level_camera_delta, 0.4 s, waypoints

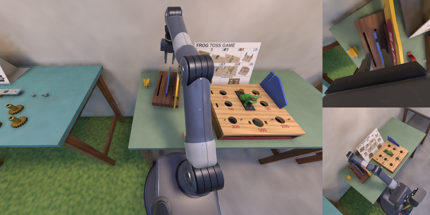R 52 370 643, -2 100 4, 99 3 -13, 34. Base. Head 0 53. Camera 561, 0 80 60, 100 0 0

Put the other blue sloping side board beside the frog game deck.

R507575505496502498500 B500500500
